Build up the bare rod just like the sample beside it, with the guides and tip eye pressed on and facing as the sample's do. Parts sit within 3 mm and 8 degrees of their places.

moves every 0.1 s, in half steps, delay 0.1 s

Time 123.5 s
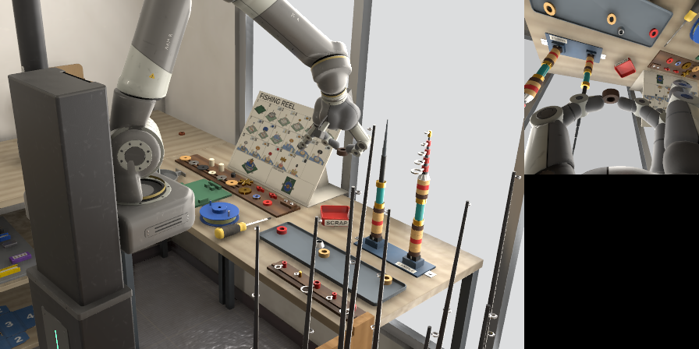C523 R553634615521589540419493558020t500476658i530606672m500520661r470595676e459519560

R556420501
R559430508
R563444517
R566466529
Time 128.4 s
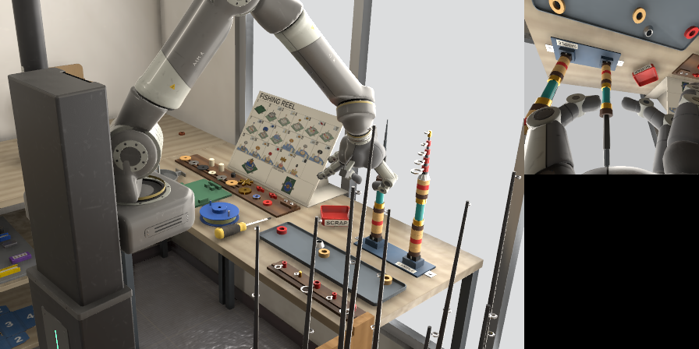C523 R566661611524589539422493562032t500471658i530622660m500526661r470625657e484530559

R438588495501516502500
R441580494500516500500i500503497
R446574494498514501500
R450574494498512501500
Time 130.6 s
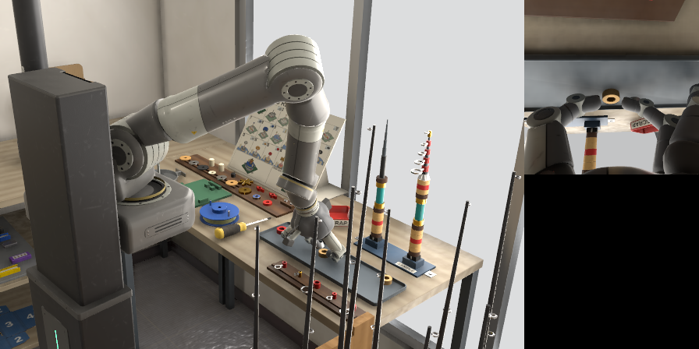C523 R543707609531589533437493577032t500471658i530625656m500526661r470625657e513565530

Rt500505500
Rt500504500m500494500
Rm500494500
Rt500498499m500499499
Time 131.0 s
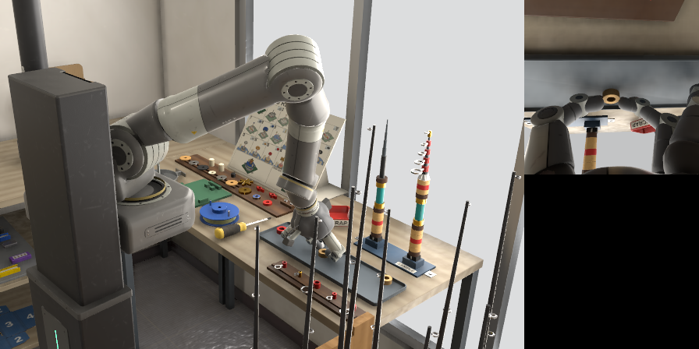C523 R543707609531589533437493577022t500476658i530625656m500521661r470625657e513565530

Rt500500498i500498502m500496497r500499501
Rt500502497i500493506m500494495r500495504
Rt500504498m500493496r500491508
Ri500493506
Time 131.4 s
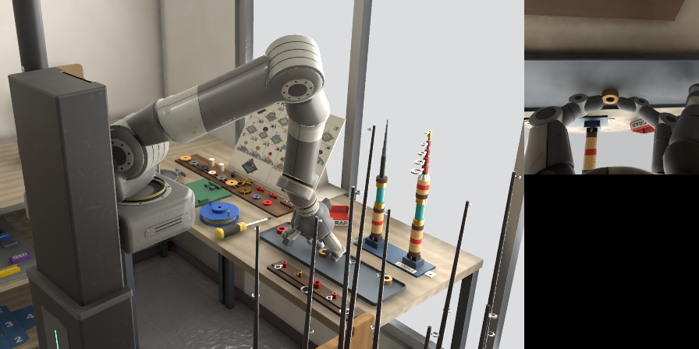C523 R543707609531589533437493577021t500475658i530623658m500519660r470623658e513565530

R500490500t500506498i500492506m500492497r500492506
R500474500i500492506r500492506
R500456500i500492506r500492506
R501440502i500492505r500492505
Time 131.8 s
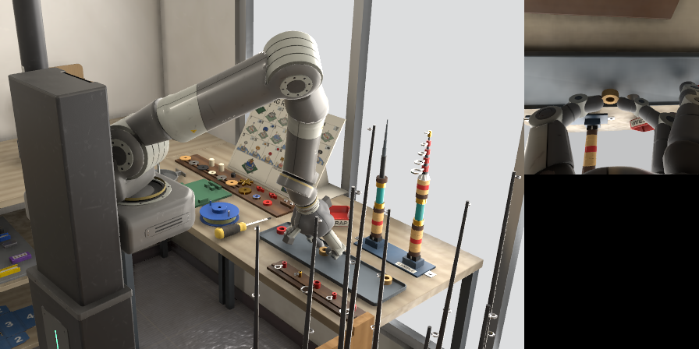C523 R543706609531589533437493577021t500475658i530615665m500519660r470614666e512562530

R507424501i500492505r500495503
R514414503i500493504r500498501
R516420502i500492504r500497502
R515436505r500496502
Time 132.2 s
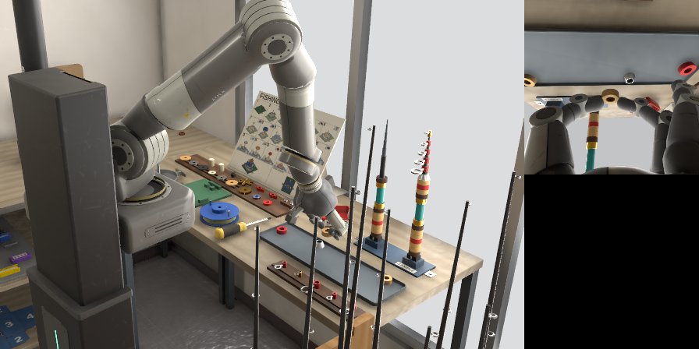C523 R544689609531589533437493577020t500475658i530605671m500519660r470606671e500545537

R515450505i500494503
R517452504i500494503r500498501
R517452504r500497501e436456582
R515450505e441466567
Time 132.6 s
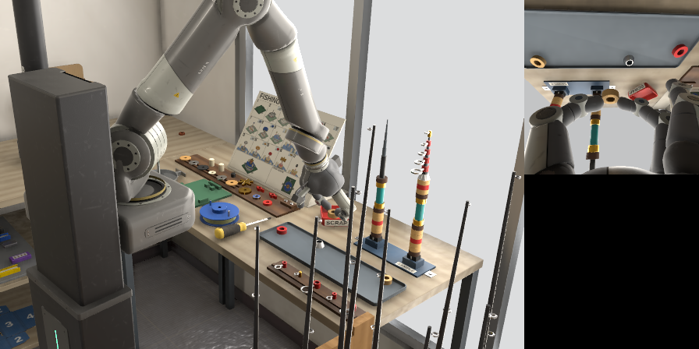C523 R547678610531589534437493577020t500475658i530599675m500519660r470602673e486531552

R514452503
R516450502r500496502
R519438503
R526418505r500496502
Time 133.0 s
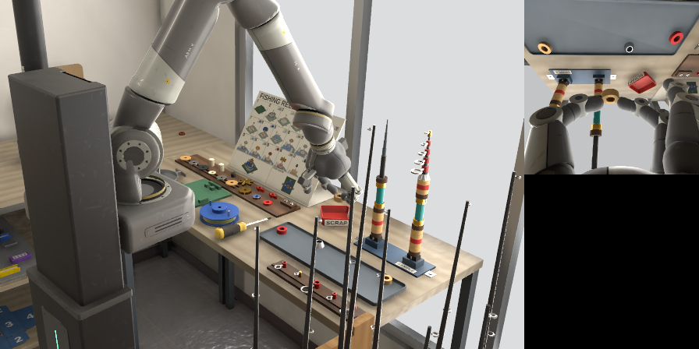C523 R551666610531589534437493577020t500475658i530595676m500519660r470599674e474525563

R528408504
R528406506
R531406507
R531406507
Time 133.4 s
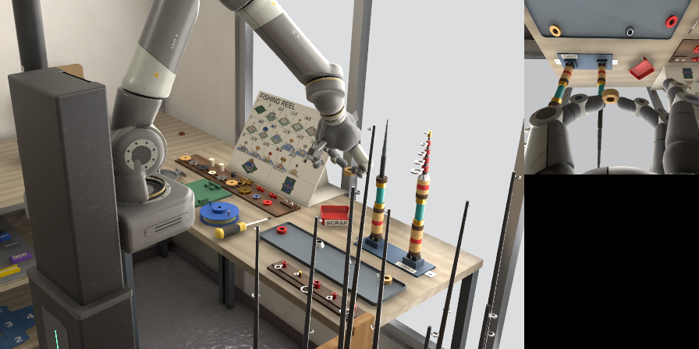C523 R557645612531589534437493577020t500475658i530595676m500519660r470595676e462521566

R530406505
R531406507
R536412513
R543424521
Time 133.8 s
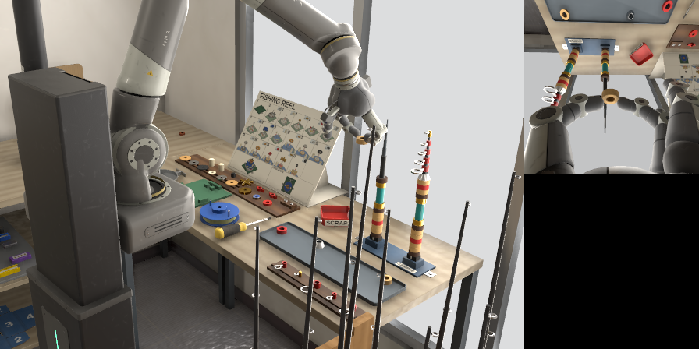C523 R563624613531589533437493577020t500475658i530595676m500519660r470595676e457519565

R552448531e531512511
R557470539
R552488537
R539498532
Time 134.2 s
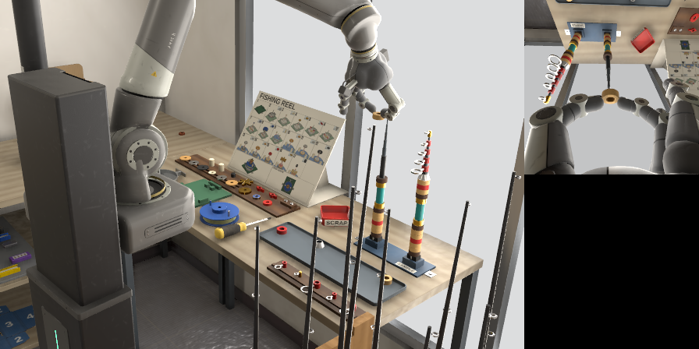C523 R574612619531589533437493577020t500475658i530595676m500519660r470595676e463521568

R520502518
R507500506
hold
hold
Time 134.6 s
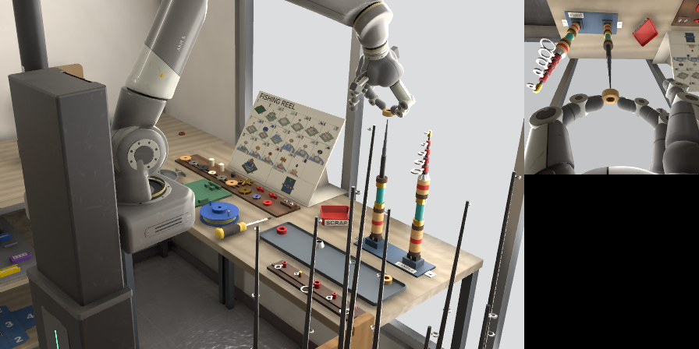C523 R580612623531589533437493577020t500475658i530595676m500519660r470595676e468524571

R500518500
R498536501
R500546500
R500550500
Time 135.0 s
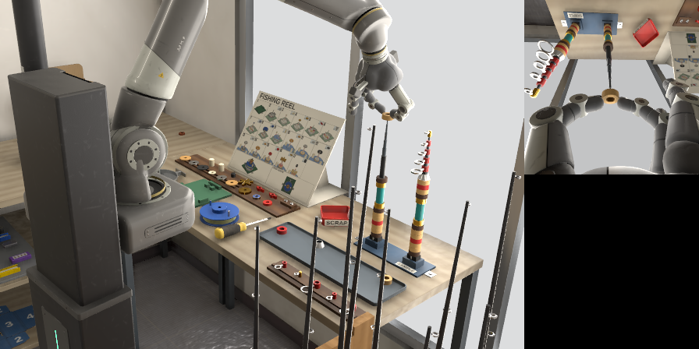C523 R580616623531589533437493577020t500475658i530595676m500519660r470595676e468524571

R500558500
R500566500
R500568500
R499568498
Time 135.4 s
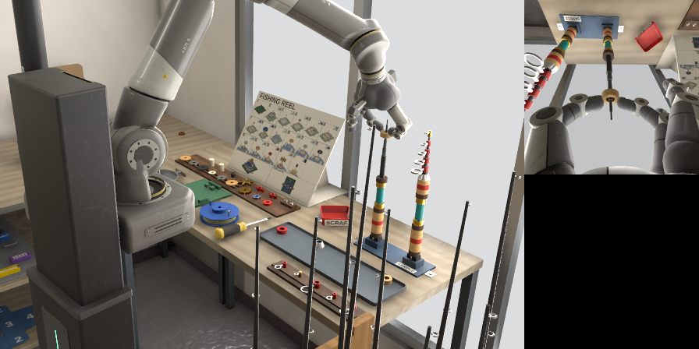C523 R580626623531589533437493577020t500475658i530595676m500519660r470595676e472526573

R499568498e528514504
R498570501e531516502
R500568500e529518503
R500562500e528520504
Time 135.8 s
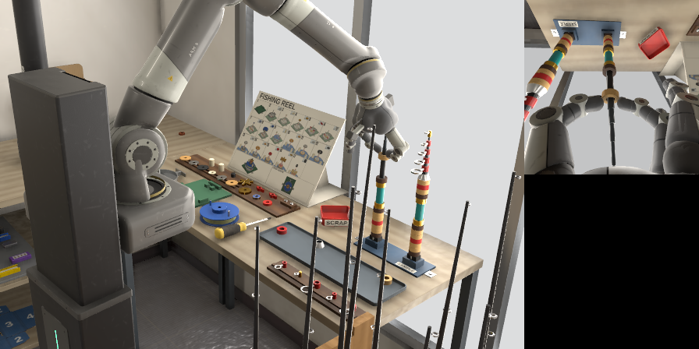C523 R580644623531589533437493577020t500475658i530595676m500519660r470595676e478530574

R500546500e520514502
R499530498
R499514498
R498504501
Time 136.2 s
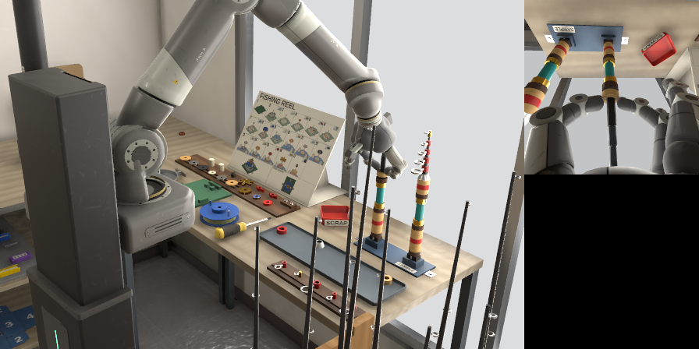C523 R580654623531589533437493577020t500475658i530595676m500519660r470595676e483533575

hold
hold
Rt500504498m500494497
Rt500501499m500498499
Rt500499500m500501500
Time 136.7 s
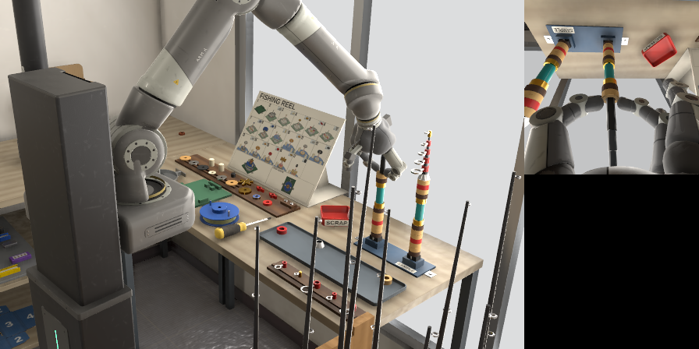C523 R579655623531589533437493577020t500475658i530595676m500519660r470595676e484533575

Rt500498500m500502500
Rt500496500m500504500
Rt500495500i500510495m500507500r500510495
Rt500497500i500517491r500517491
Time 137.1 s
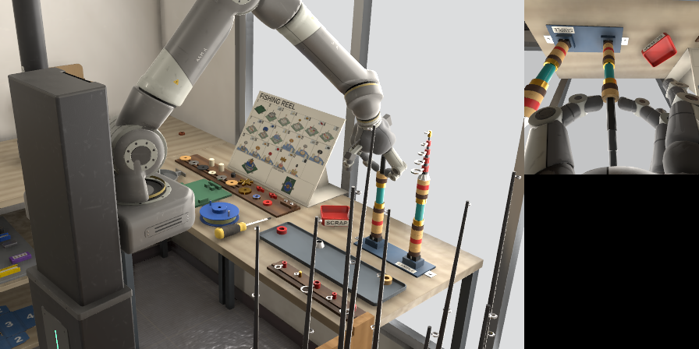C523 R579655623531589533437493577023t500474658i530595676m500521660r470595676e484533575

Rt500499500i500521487r500519489
Ri500519487r500515490
Rr500509493
Ri500509493r500509493
